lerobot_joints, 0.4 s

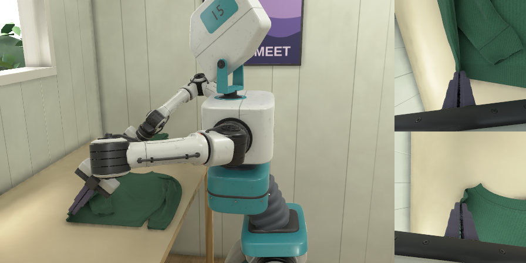R joints 111 51 -123 119 -129 57 -7, 555 -226 851, 63 0 -77, -77 -1 -63, 3. L joints 97 43 -108 117 48 -69 -3, 552 164 842, 63 0 -77, -77 0 -63, 2. Torso joints 269. Base. Camera -57 1191 1379, 19 -95 -25, -98 -19 -2
{"right_j1.pos": 110.8, "right_j2.pos": 50.7, "right_j3.pos": -123.4, "right_j4.pos": 118.9, "right_j5.pos": -128.9, "right_j6.pos": 57.1, "right_j7.pos": -6.8, "right_grip.pos": 3, "left_j1.pos": 97.0, "left_j2.pos": 42.6, "left_j3.pos": -108.1, "left_j4.pos": 117.4, "left_j5.pos": 47.8, "left_j6.pos": -69.2, "left_j7.pos": -3.3, "left_grip.pos": 2, "t1.pos": 269.1, "forward.pos": 0.0, "left.pos": 0.0, "turn_left.pos": 0.0}

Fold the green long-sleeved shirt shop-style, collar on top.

{"right_j1.pos": 105.9, "right_j2.pos": 52.8, "right_j3.pos": -124.3, "right_j4.pos": 124.2, "right_j5.pos": -145.1, "right_j6.pos": 59.5, "right_j7.pos": 2.8, "right_grip.pos": 2, "left_j1.pos": 93.1, "left_j2.pos": 43.3, "left_j3.pos": -110.5, "left_j4.pos": 122.4, "left_j5.pos": 33.8, "left_j6.pos": -72.1, "left_j7.pos": 5.1, "left_grip.pos": 0, "t1.pos": 269.2, "forward.pos": 0.0, "left.pos": 0.0, "turn_left.pos": 0.0}
